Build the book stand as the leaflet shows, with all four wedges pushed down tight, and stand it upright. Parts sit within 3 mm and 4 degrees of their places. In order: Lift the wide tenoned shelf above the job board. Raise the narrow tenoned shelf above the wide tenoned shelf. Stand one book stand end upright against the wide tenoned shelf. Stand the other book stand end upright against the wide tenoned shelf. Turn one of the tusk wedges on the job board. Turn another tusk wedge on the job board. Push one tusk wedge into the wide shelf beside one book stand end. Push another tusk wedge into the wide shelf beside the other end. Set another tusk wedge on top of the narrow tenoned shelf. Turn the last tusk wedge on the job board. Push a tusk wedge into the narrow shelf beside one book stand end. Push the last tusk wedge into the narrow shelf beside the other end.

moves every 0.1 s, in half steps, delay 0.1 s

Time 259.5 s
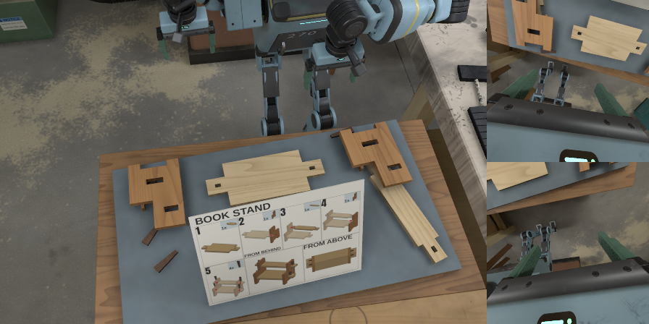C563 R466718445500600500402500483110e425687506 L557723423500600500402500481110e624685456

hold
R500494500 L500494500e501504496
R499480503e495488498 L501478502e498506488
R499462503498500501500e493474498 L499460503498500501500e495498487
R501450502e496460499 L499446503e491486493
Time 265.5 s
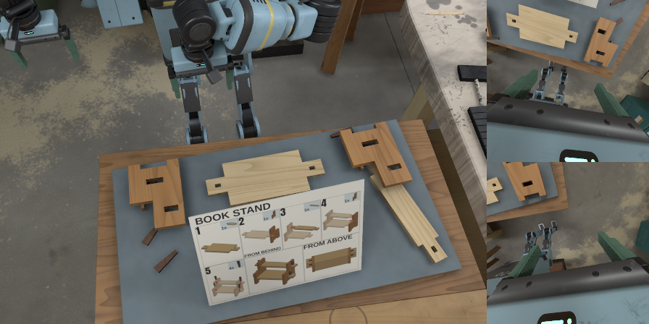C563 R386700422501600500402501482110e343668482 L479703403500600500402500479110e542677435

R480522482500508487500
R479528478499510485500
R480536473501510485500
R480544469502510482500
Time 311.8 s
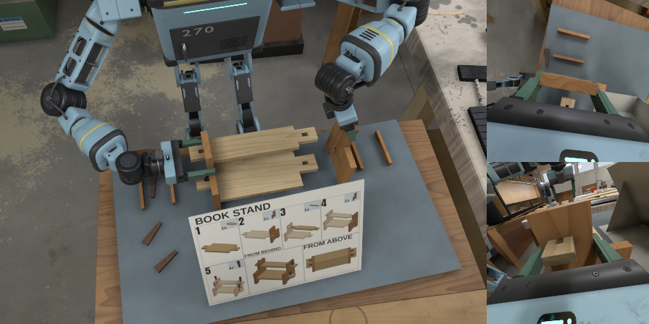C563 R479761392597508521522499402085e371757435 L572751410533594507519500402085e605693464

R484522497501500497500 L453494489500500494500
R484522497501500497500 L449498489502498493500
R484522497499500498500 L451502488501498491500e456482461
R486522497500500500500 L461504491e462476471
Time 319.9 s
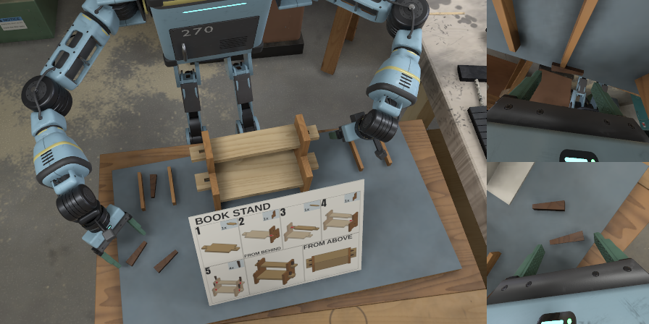C563 R424789335543587474447500415096e372733420 L581786427483587547406500466096e611712470

hold
R508512497500502500495 L499508504500500500495
R515524494 L497518510
R519532493 L497530516
R520532491 L494538519
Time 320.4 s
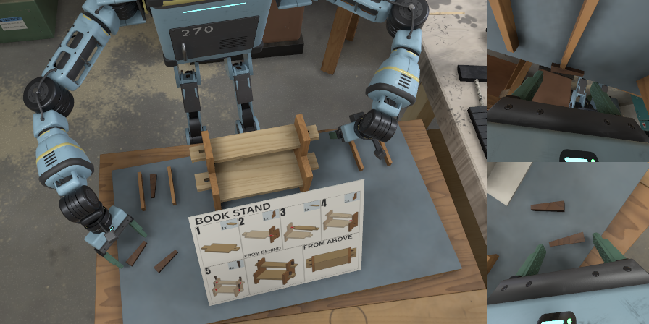C563 R426791334542587473446500416091e373734420 L580787428483587547406500466091e611713471

R514526493 L494538519500498500500
R509518495 L495530517
L495520510
R504512499501500502500 L498512505
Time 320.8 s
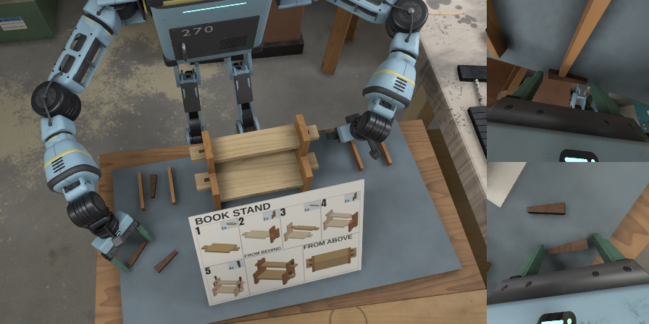C563 R428795333543586473446500416091e377736418 L579795432483587547406500466091e612716472

L500506500
hold
R502512499500500500460
R502512499500500500460
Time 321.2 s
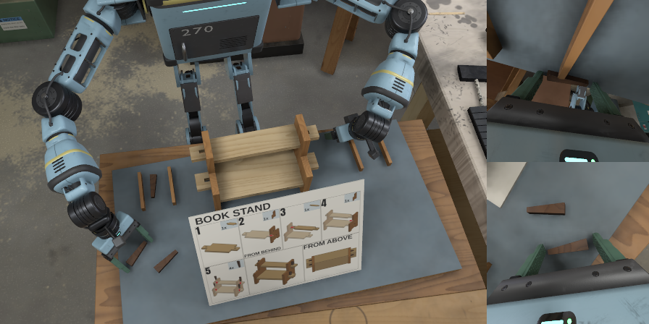C563 R428795332542587473446500416091e378736418 L579796433483587547406500466091e612717473

R502512499500500500460
R502512499501500502460
R502512499501500502490 L500502500500500500460
R502512499501500502490 L500502500500500500460
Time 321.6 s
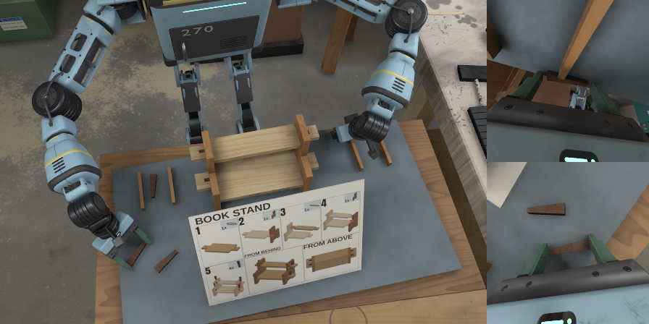C563 R429795332542587473446500416074e378736418 L579796433483587547406500466091e612717473

R502512499500500500490 L499504498500500500460
L499502498500500500460
L499502498500500500490
L499502498500500500490
L499502498500500500490
hold
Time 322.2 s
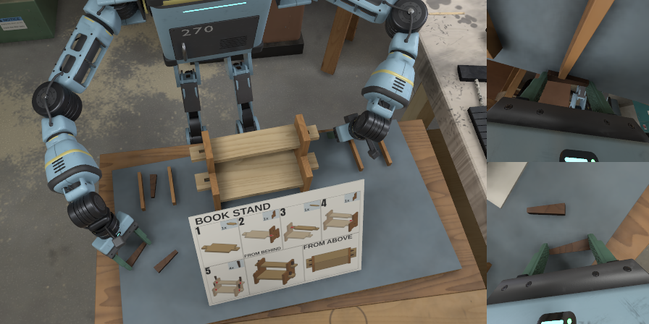C563 R429795332543586473446500416074e378737418 L579796433483587547406500466074e612717473

hold
hold
hold
R500506500
R500500500500500500510
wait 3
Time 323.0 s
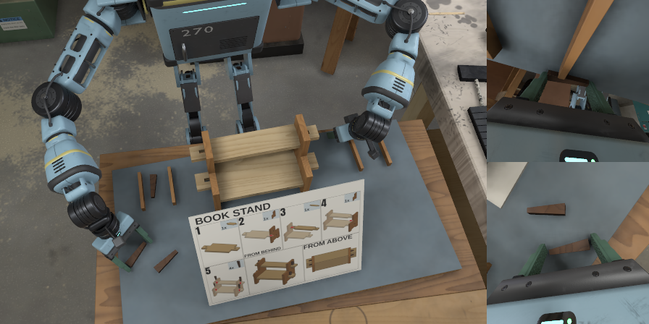C563 R429795332543586473446500416084e377737418 L579796433483587547406500466074e612717473

R498500501
R494502502
R491504505501500502500
hold
hold
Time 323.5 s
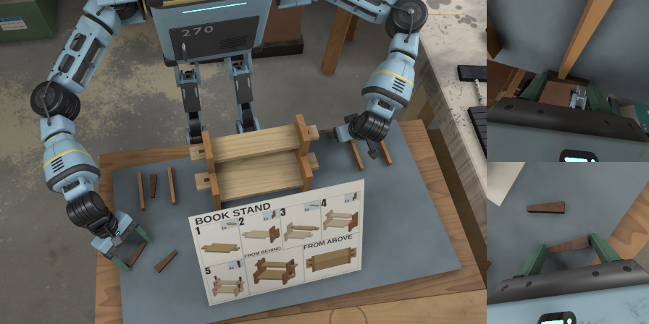C563 R428795333542587473446500416084e377736419 L579796433483587547406500466074e612717473

hold
R498502501500500500460
R498502501500500500460
R500502500500500500460
R500502500500500500490
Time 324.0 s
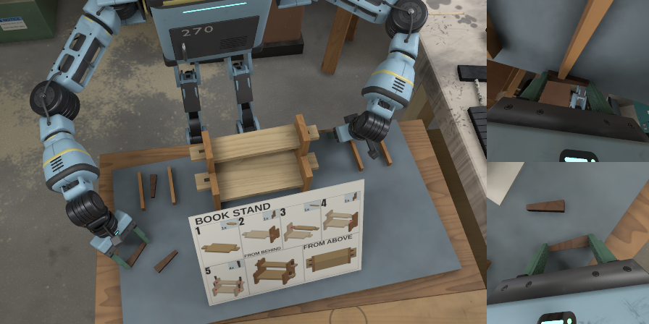C563 R427795333542587473446500416074e376736419 L579796433483587547406500466074e612717473

R500502500500500500490e499494498
R500502500500500500490e499494496
hold
hold
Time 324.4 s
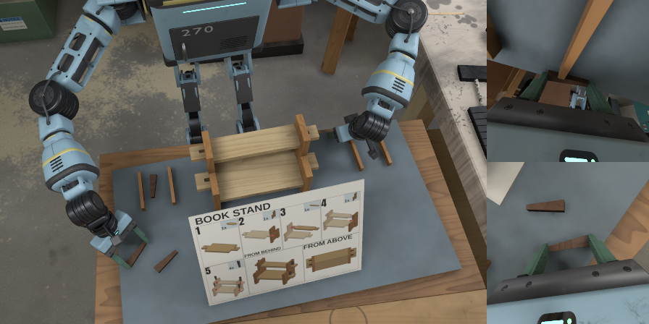C563 R427795333542586473446500416074e376736419 L579796433483587547406500466074e612717473

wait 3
R502494499502502499500 L501488497498502501500e503486501
R500484500508508497500 L501472496492506503500
R501474502519524493500 L498458488477518506500
R501472504530538489500 L496454482462530512500
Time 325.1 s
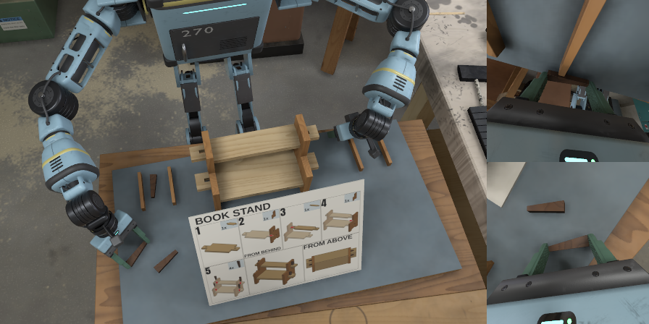C563 R427794333542587474444503417074e376735418 L579793432483588545405498468074e613715474

R503480508537550484500 L490462474451540518500
R503484508543556482500 L486472467444546521500
R501488508544558482500 L479484461440548522500
R503488509544558482500 L476492458440548522500
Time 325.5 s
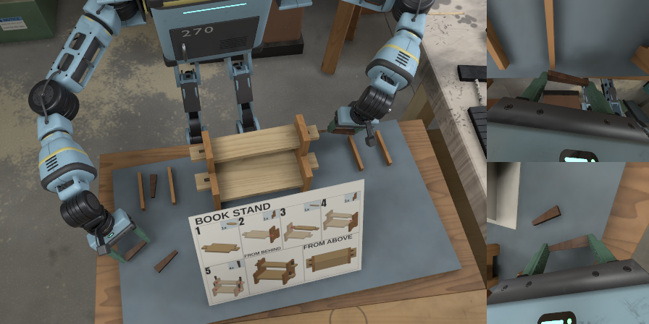C563 R428789335544588482421528446074e378733416 L577785426481597517402481499074e618711485

R502490510544558482500e509490495 L476502458439550520500
R502490510544556482500e505490496 L477510461439548520500
R500492511543556482500 L479518467442546521500
R500500513543554482500 L482524475444544521500
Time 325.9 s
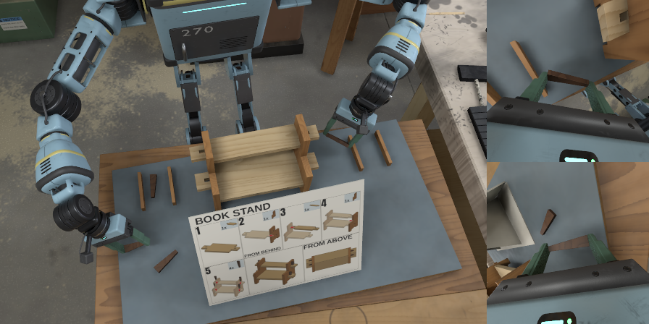C563 R428786336550586491413550497074e379731415 L572785417467593482413478544074e621713495

R499498509539550484500 L485524482449540519500
R499504509535546485500 L490526491455536517500
R500506506533546486500 L493528494461532514500e498536518
R499508504539550484500 L499528496470522511500
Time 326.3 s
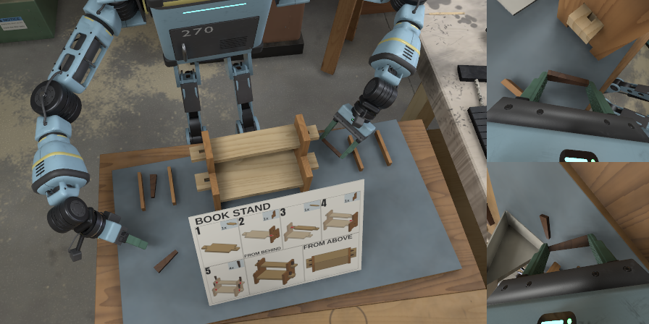C563 R428786339557582496427553543074e379733416 L569790413447576463434490575074e621719501

R499510504543554482500 L500528500481514507500
R501512502544558482500 L499520498491508503500
R500512500544560482500 L498514501
R499512498544558482500e491508510
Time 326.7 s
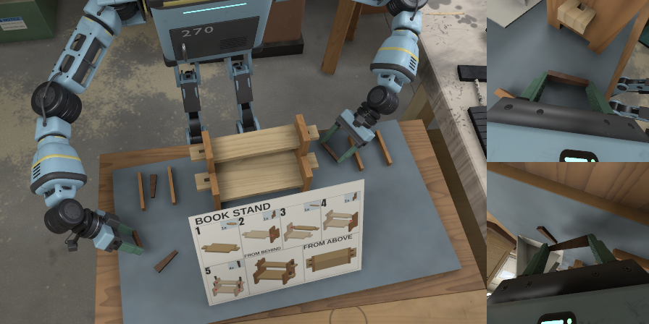C563 R428788340565575495460540582074e378736417 L569795413438567458444500583074e621724502

R501512497544558482500e489506510 L499506503502500499517
R503514497541554483500
R503516497535546485500
R501516497524532489500 L498506501502502499500
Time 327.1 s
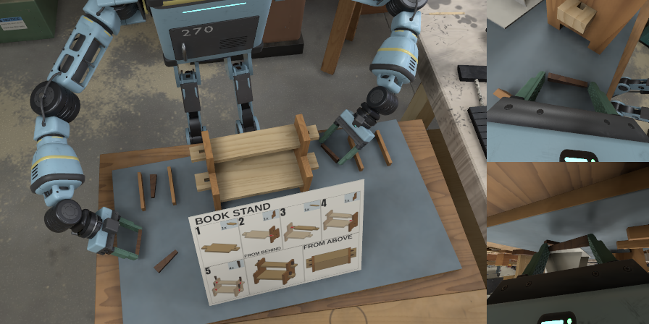C563 R428791339572569489503513599074e376738420 L569795413438566458444500583090e620724502

R499516498513518495500
R499514498506508498500
R500510500
hold
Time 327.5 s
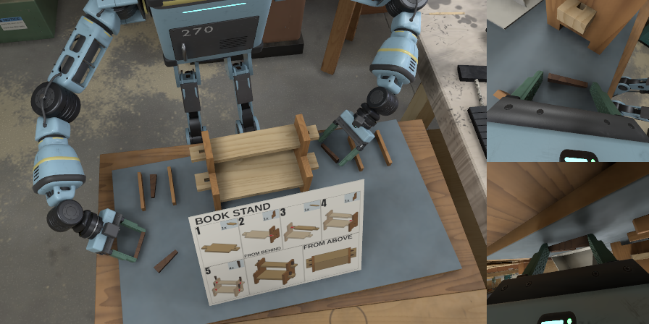C563 R428794339573567486520500598074e375740421 L569795413438566458444500583091e620725502

R500504500501500502517
hold
hold
hold
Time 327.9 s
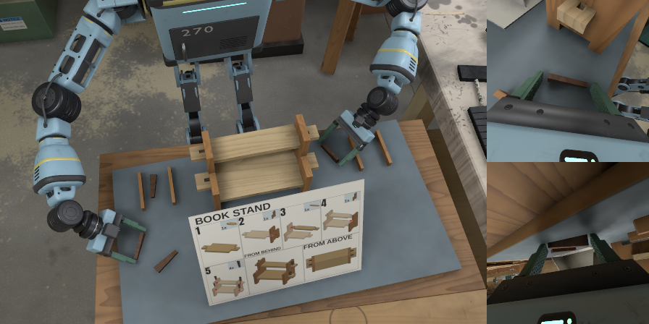C563 R428795339573567486520499598089e376740421 L569795413438566458444500583091e620725502

hold
hold
R502502499
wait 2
R500500500 L501502504
R496488501500498500500 L504492505
R492472501498496501500 L506478504504498499500
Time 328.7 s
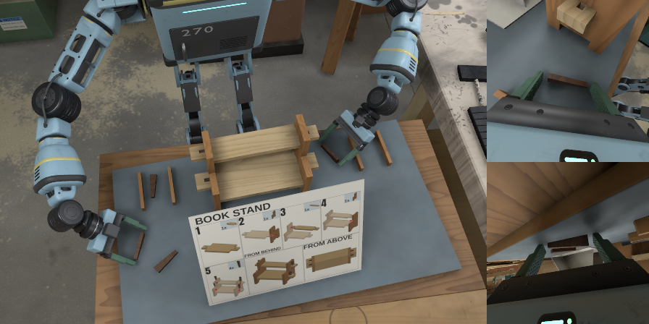C563 R428795339573567485520500598091e375740421 L569795413438567458444500583091e620724502

R490460502489484504500 L510462505512488498500
R489462506478470510500 L515458505522478496500
R493472505469460515500 L513466502531470493500
R495484504466454519500 L511476496539462490500
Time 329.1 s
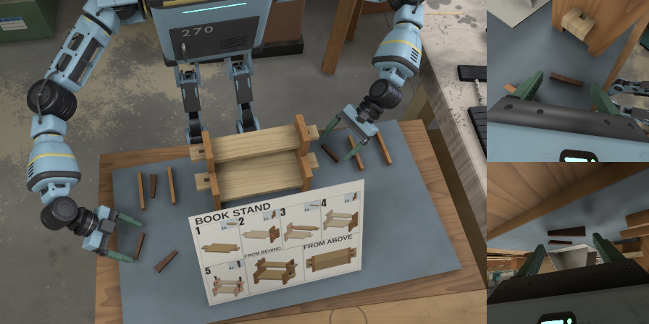C563 R426788340572569488508509599091e373737421 L571788414442571459438494578091e621720505

R498492505463448520500 L511482490545456490500
R498492505457442522500e503482490 L512484485549452488500
R500492506455438523500e500480494 L509486484552448490460
R500492506455438523500 L508488482553446489460
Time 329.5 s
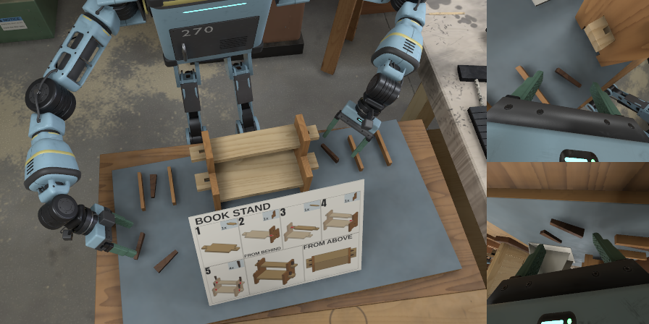C563 R425785341564576494468535588091e374734419 L573784412459586469416478550091e621717499

R501494508457438522500 L508490480553446489460e479484418
R501492508457436522500 L504490477553446487466e470486413
R501494508460434523500 L501494478553448487500e464492413
R503492508463432522500 L498502482553448489500e458496413
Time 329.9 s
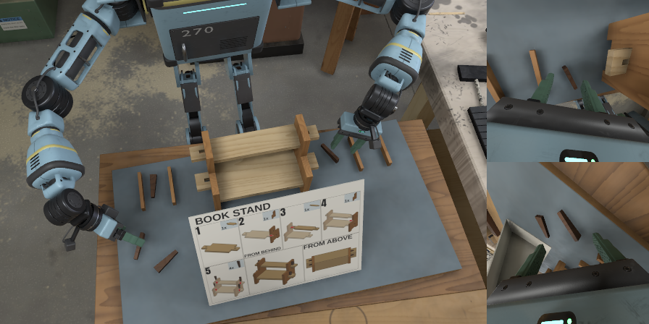C563 R426783342554584495427549548091e373731418 L575781408475596493403475503045e617715482

R503498509467430521500 L497510486552448490500e455500418
R503494509465430521500 L493514492549450488500
R503494509465430521460 L493516498543458491500
R505494507466432523460 L493514505531470493500
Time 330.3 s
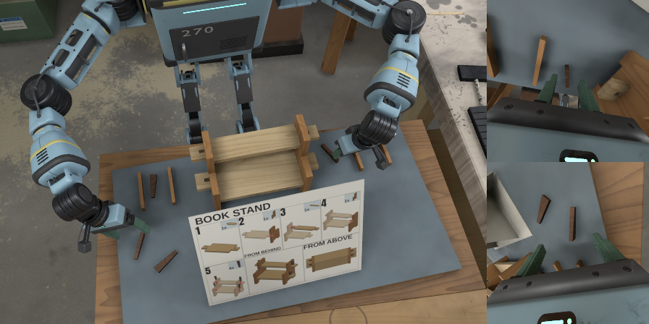C563 R426782344541591496409541490091e373728418 L574783405479595522410490459040e607715465

R507496506468430522460 L496510506518482496500
R505496509470428522468e497486499
R505496509472428523500
R505496509475428524500 L500500500500500500500
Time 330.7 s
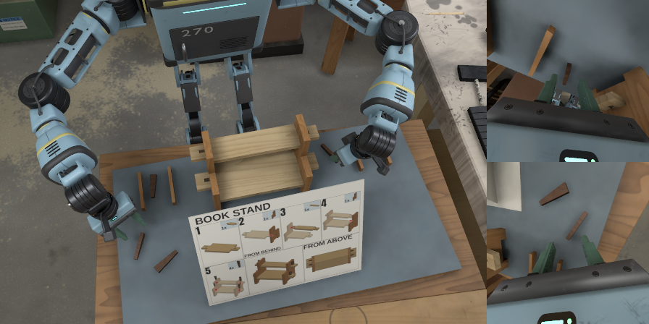C563 R427781346529595492424518438043e373726417 L573785405478591534417500444040e603717459

R505500509477428525500
R507498506477426525500
R507500506480426527500
R508500505480426527500e499488498
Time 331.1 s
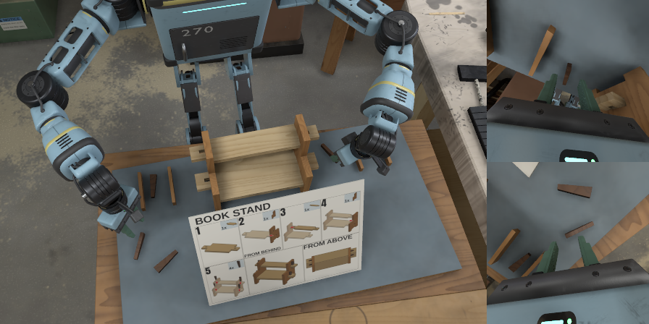C563 R428780347517598487468493406040e373725417 L573785405478591534417500444040e603716459

R508500505480428527500e497486499
R506502504481428528500e499490498
R508504504483428530500
R507508502488426530500
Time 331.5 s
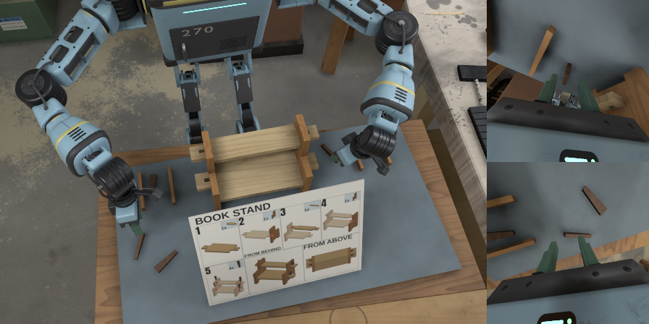C563 R430781349506597478525478406040e373722416 L573785405478591534417500444040e603717459

R504510501488428532500
R504510499489428534500
R501510497489428534500
R500510494489430534500e501488497
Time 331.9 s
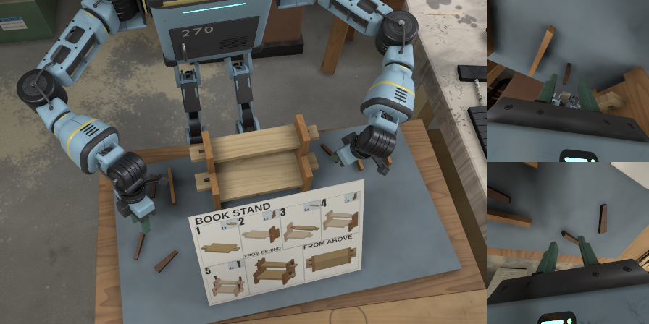C563 R431783349497595470575483436040e375722415 L573785405478591534417500444040e603717459

R500510494489440528500
R501506496492456520500
R499504496496474512500
R499502498498488505500
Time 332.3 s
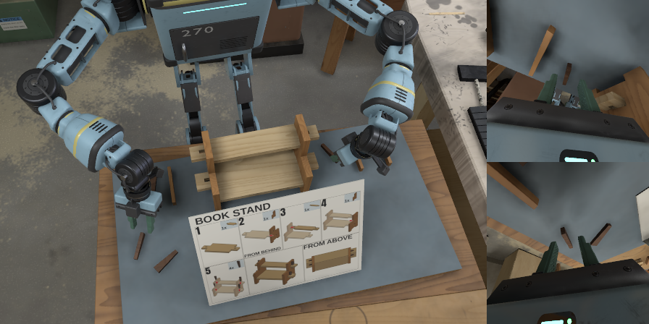C563 R431784348493592461597497476040e375720415 L573785405478591534417500444040e603717459

hold
hold
hold
R497508497500502500486 L499508503500500500486
R493516492 L496518506500498500500
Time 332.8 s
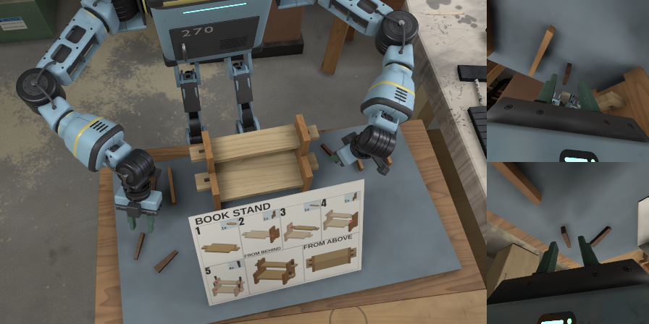C563 R431785347493591460598500481040e375720415 L573785405478591534417500444040e603717459

R491530486 L491532512
R489538483500502500500 L491538516
R492538484 L491538516
R495530487500500500500 L493530511
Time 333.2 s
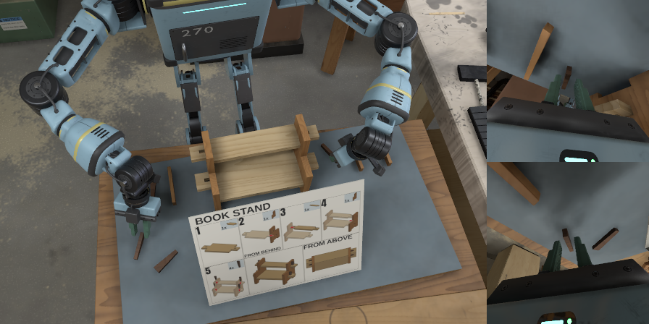C563 R429791345492591460598500480026e376723415 L572791408477591534417500444026e604719460

R497520492 L496522506
R499514496 L498514505
hold
hold
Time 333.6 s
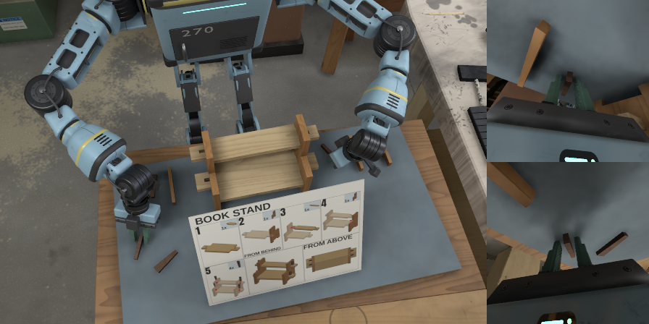C563 R428795343492591460598500480026e377725415 L571796409477591534417500444026e604722461

R499500498500500500474 L498500501500498500474
hold
hold
hold
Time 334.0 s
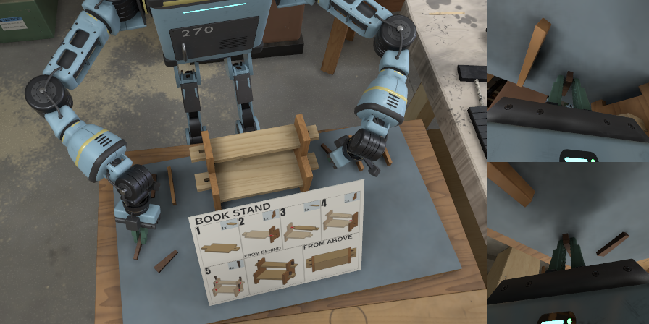C563 R428796343492591460598500480010e378725414 L570796410477591533418500443011e604722461

hold
hold
R501486502502500499500 L501486497498502501500
R503472503505504496500 L499470498493506505500
R510454511515512488500 L498456494481516511500e522474524
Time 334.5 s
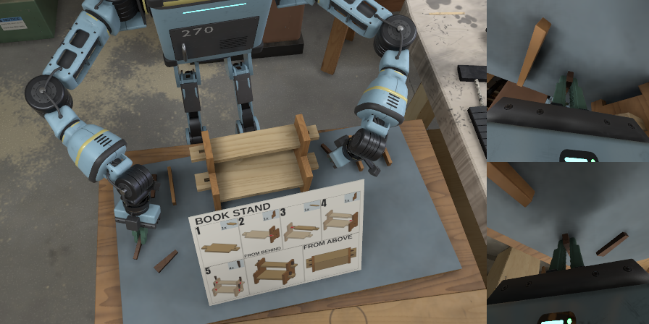C563 R428795343492592461598500480009e377725414 L570795410477591533418500443009e604722461

R520446525527522480500 L495452491468528518500
R533446537538532471500 L491452486456540527500
R544456550546538464500 L487460483450546531500
R552460554549540461500e509494495 L484462480446548533500
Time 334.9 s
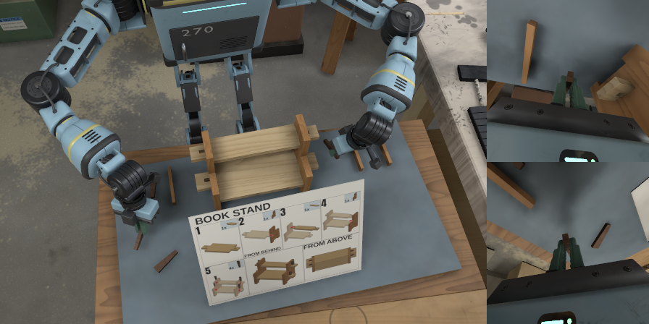C563 R432784348501598479593491464009e378721414 L569785408470594517410478463009e610717469

R555462557551540460500 L479460478442548534500
R557464558551540460500 L477460477442548534500
R559466557551542460500 L475460477443548531500
R560464555551542460500 L473462478443550531500
